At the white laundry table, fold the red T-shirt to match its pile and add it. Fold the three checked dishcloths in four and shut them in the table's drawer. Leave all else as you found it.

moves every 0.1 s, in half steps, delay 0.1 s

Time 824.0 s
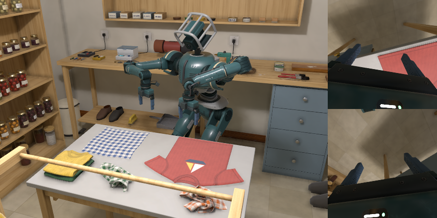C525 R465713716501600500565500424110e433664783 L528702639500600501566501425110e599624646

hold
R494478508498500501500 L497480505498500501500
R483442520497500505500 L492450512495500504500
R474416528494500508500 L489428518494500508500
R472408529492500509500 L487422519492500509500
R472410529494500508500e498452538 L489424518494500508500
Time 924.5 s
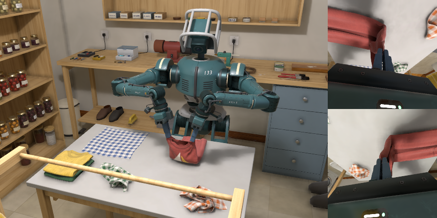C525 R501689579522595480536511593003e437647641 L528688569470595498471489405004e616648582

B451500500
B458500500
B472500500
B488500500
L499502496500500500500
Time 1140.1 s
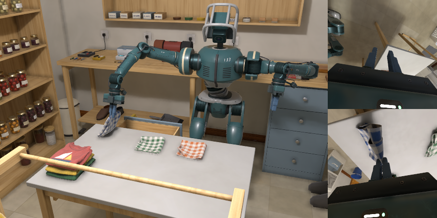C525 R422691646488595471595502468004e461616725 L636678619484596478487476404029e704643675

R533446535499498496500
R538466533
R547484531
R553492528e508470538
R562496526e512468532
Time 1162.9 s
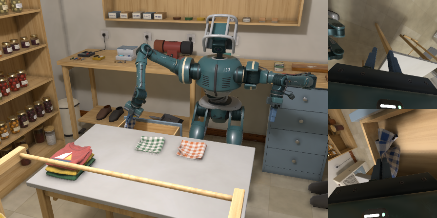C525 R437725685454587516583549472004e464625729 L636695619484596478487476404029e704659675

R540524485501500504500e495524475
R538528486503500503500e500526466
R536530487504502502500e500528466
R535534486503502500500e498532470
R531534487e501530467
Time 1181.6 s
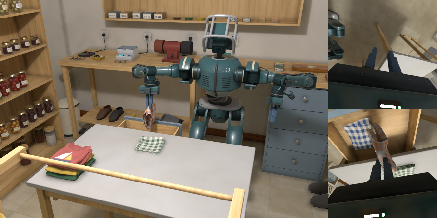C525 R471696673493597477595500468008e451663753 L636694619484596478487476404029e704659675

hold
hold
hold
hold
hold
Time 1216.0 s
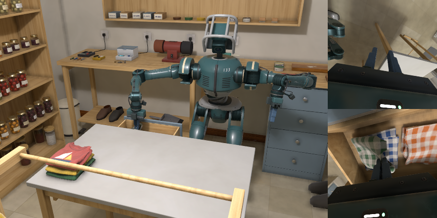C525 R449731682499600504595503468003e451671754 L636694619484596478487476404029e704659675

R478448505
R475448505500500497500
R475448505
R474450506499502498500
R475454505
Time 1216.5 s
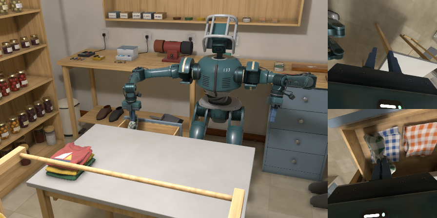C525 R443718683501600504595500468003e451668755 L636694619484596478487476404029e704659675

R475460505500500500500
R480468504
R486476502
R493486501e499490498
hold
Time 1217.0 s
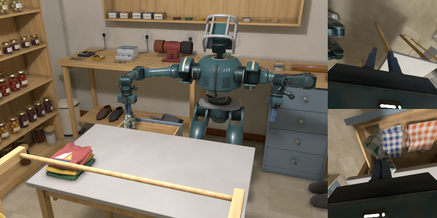C525 R438709684501600503595500468003e451666755 L636694619484596478487476404029e704659675

hold
hold
hold
hold
hold
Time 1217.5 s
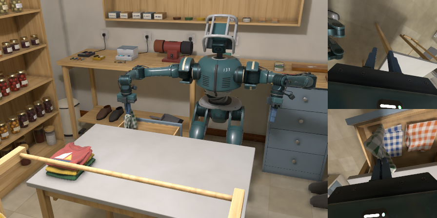C525 R438709684501600503595500468003e451666755 L636694619484596478487476404029e704659675

hold
hold
hold
hold
hold
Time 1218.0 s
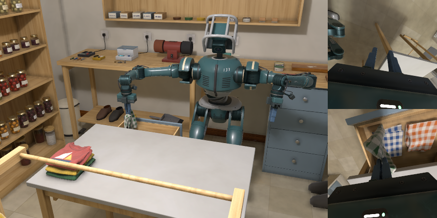C525 R438709684501600503595500468003e451666755 L636694619484596478487476404029e704659675

hold
hold
hold
hold
hold
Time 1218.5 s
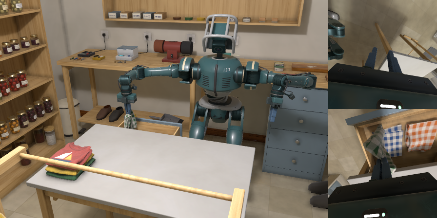C525 R438709684501600503595500468003e451666755 L636694619484596478487476404029e704659675

hold
hold
hold
hold
hold
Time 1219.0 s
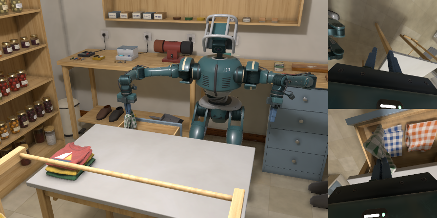C525 R438709684501600503595500468003e451666755 L636694619484596478487476404029e704659675

hold
hold
hold
hold
hold
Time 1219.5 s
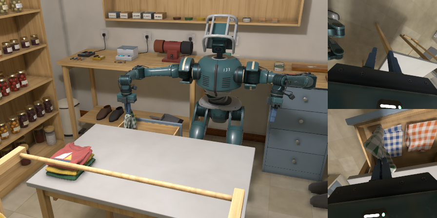C525 R438709684501600503595500468003e451666755 L636694619484596478487476404029e704659675

hold
hold
hold
hold
hold
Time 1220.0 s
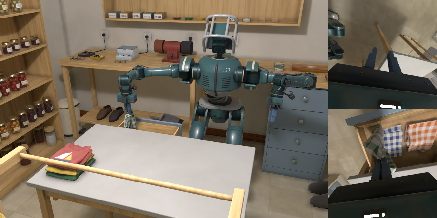C525 R438709684501600503595500468003e451666755 L636694619484596478487476404029e704659675

R496502501498500504500
R493502501495500510500
R490504501493500514500
R490508501493500516500
R490510501493498519500
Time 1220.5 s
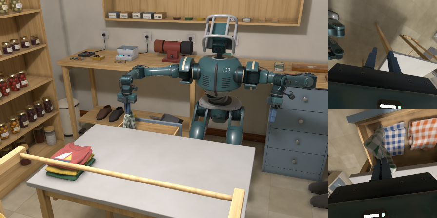C525 R436710684493600500595506468003e451665758 L636694619484596478487476404029e704659675

R490510501493498522500
R493512501494498524500
R497514500497498524500
R500516497498498525500
R500516497499500527500
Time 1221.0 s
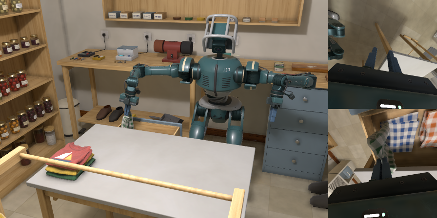C525 R434714684470595494591527469003e452665762 L636694619484596478487476404029e704659675

R502516499501500526500
R505518496502500524500
R507520496505502525500
R513522497508502525500
R523522496509504523500
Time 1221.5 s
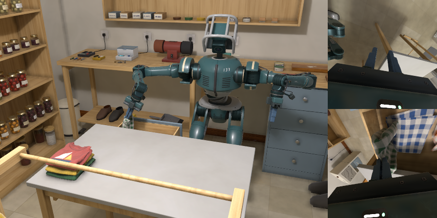C525 R435718684451587497584546470003e451668758 L636694619484596478487476404029e704659675

R533522493507504520500
R536526496507502515500
R534528497505502509500
R534528500504502505500
R534528500504502502500
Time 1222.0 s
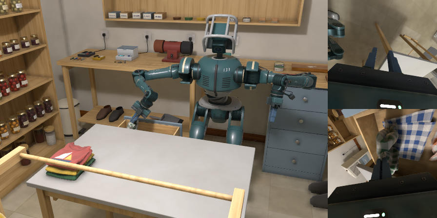C525 R445725683439579504575560471003e452673750 L636694619484596478487476404029e704659675

R534530500504502499500
R533534501506502498500
R533536501505502496500
R530534501505502493500
R527532501505502493500
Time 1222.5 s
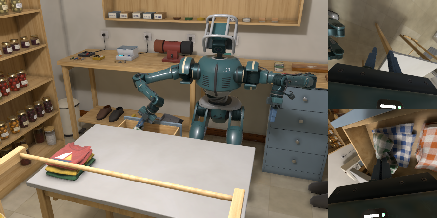C525 R453733683440580507576559472003e453678744 L636694619484596478487476404029e704659675

R524530501505502493500e503506482
R520524502503502495500e502506487
R516516500503500495500e502504490
R508510501e502504496
hold
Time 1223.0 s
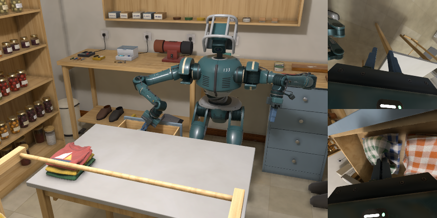C525 R458740683445583511579556474003e453680741 L636694619484596478487476404029e704659675

hold
hold
R504508502500502497500
R508518501502502496500
R510522499503502495500
R507518499502502493513
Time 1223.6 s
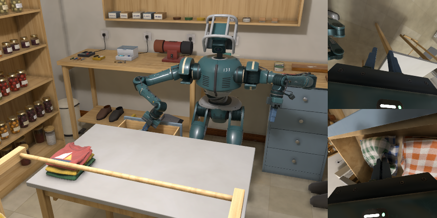C525 R459742683447584512579555474003e454681740 L636694619484596478487476404029e704659675

R506510500
R501502502500502500521
R500498500500500500500
R502496499499500496508
R509492495498500491500
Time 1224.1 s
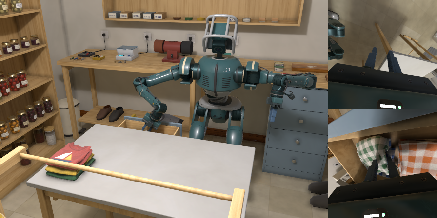C525 R460744683450585513581552473030e454681741 L636694619484596478487476404029e704659675

R518488493497500487500
R521478490493500482500
R521468490491500477503
R515464493492500478500
R510464494494500484500
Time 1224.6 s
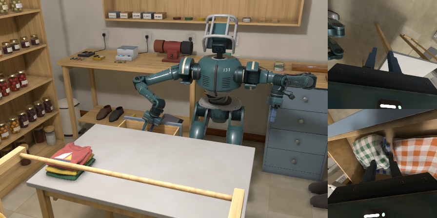C525 R464738681463593508588538470033e453678744 L636694619484596478487476404029e704659675

R506458495494498484500
R503446495492498481504
R500432497489500478500
R500424500488500476500
R497422503486498478500
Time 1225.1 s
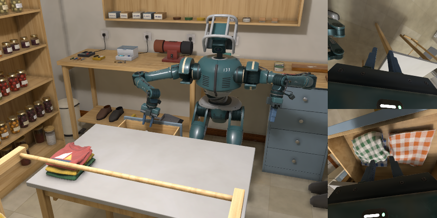C525 R466722680482598499593517468037e451671751 L636694619484596478487476404029e704659675

R494430505486498483503
R491442505487500488500
R493456504491500492500
R496474501496500495500
R498492501499500498500
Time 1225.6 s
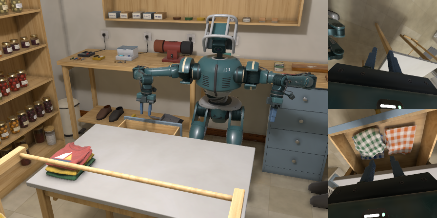C525 R464708681493599490595504468040e451666758 L636694619484596478487476404029e704659675

hold
hold
R486508499500500500497
R472514498499500498495
R459524495496500498500
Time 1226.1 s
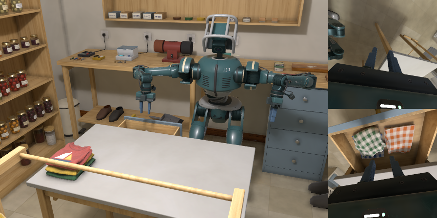C525 R461709681493599489595503468035e451666759 L636694619484596478487476404029e704659675

R452530493495500497497
R448540492496500498500
R448546492496500498500
R454552492496500501500
R457554492497500503496
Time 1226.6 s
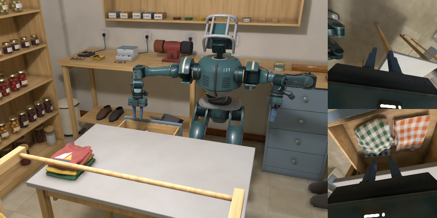C525 R450719679496599486595500468032e452667762 L636694619484596478487476404029e704659675

R464556491
R472554492497500500500
R479544494
R486534496498500501500
R493518498
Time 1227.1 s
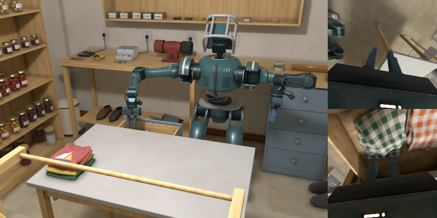C525 R442732677495599484595500468028e452670760 L636694619484596478487476404029e704659675

R497506500
hold
hold
R497522497496500493503
R495544494496500485500
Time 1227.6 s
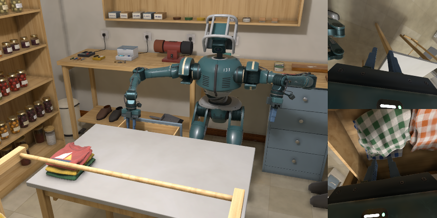C525 R441735677496598483595498468030e452670760 L636694619484596478487476404029e704659675

R495552494497500487500
R496546495498500494500e499506490
R499538498
R497526500
R498516501
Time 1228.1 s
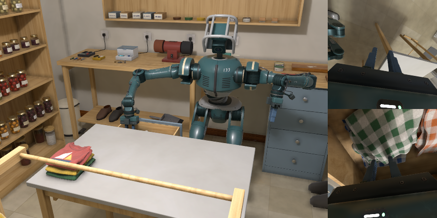C525 R440747676502598481594492468031e452673757 L636694619484596478487476404029e704660675

R500508500500500500493
R498502501
R496500501500500500490
R493500504
R494500502500500500495
